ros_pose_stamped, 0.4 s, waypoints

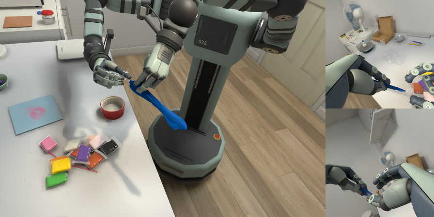R 558 -146 270, 7 100 1, 96 -7 26, 20, tips 13 23 104, 19 56 105, 6 56 105, -8 33 56. L 574 -95 280, 21 -42 -88, -91 -41 -3, 0, tips 5 -34 104, 18 -34 102, 7 -47 108, -8 -36 47. Camera 950 95 623, -68 -21 -70, -40 91 11
right_pose: {position: {x: 0.5579, y: -0.1463, z: 0.2700}, orientation: {x: -0.447, y: -0.544, z: -0.579, w: 0.411}}
right_gripper: {position: 0.0202}
right_thumb: {thumb_x: 0.0127, thumb_y: 0.0229, thumb_z: 0.1040}
right_index: {index_x: 0.0194, index_y: 0.0558, index_z: 0.1050}
right_middle: {middle_x: 0.0057, middle_y: 0.0557, middle_z: 0.1051}
right_ring: {ring_x: -0.0082, ring_y: 0.0335, ring_z: 0.0556}
left_pose: {position: {x: 0.5739, y: -0.0950, z: 0.2799}, orientation: {x: 0.812, y: -0.531, z: 0.211, w: 0.121}}
left_gripper: {position: 0.0000}
left_thumb: {thumb_x: 0.0052, thumb_y: -0.0343, thumb_z: 0.1041}
left_index: {index_x: 0.0181, index_y: -0.0340, index_z: 0.1025}
left_middle: {middle_x: 0.0066, middle_y: -0.0466, middle_z: 0.1078}
left_ring: {ring_x: -0.0081, ring_y: -0.0358, ring_z: 0.0470}

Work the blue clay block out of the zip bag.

right_pose: {position: {x: 0.5591, y: -0.1316, z: 0.2658}, orientation: {x: -0.447, y: -0.544, z: -0.579, w: 0.411}}
right_gripper: {position: 0.0201}
right_thumb: {thumb_x: 0.0126, thumb_y: 0.0230, thumb_z: 0.1040}
right_index: {index_x: 0.0194, index_y: 0.0558, index_z: 0.1049}
right_middle: {middle_x: 0.0057, middle_y: 0.0556, middle_z: 0.1051}
right_ring: {ring_x: -0.0082, ring_y: 0.0335, ring_z: 0.0558}
left_pose: {position: {x: 0.5737, y: -0.0956, z: 0.2803}, orientation: {x: 0.812, y: -0.530, z: 0.211, w: 0.121}}
left_thumb: {thumb_x: 0.0152, thumb_y: -0.0612, thumb_z: 0.0918}
left_index: {index_x: 0.0148, index_y: -0.0268, index_z: 0.0986}
left_middle: {middle_x: 0.0036, middle_y: -0.0281, middle_z: 0.0973}
left_ring: {ring_x: -0.0081, ring_y: -0.0351, ring_z: 0.0477}
